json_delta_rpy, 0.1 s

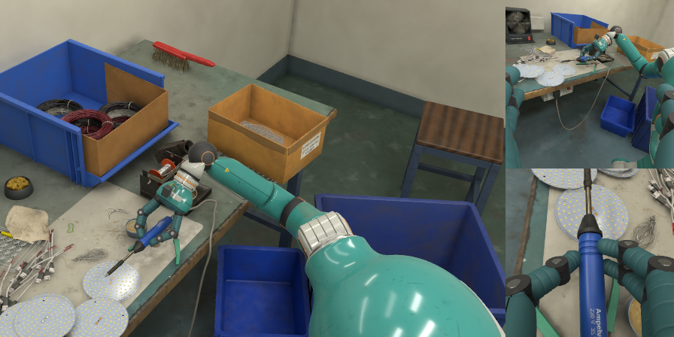R 423 -477 70, 63 44 -64, 70 -68 22, 15, tips 0 -16 144, 12 15 146, -12 17 146. L 360 119 294, 9 -99 -13, -99 -11 11, 126, tips 0 75 145, 12 -74 147, -12 -74 147. Camera 533 622 1137, -24 -75 -61, -97 25 8

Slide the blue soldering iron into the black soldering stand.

{"right": {"position": {"x": -4.6, "y": -2.7, "z": 10.2}, "rotation": {"roll": 2.5, "pitch": 1.2, "yaw": -2.8}, "grip": 0.00}}
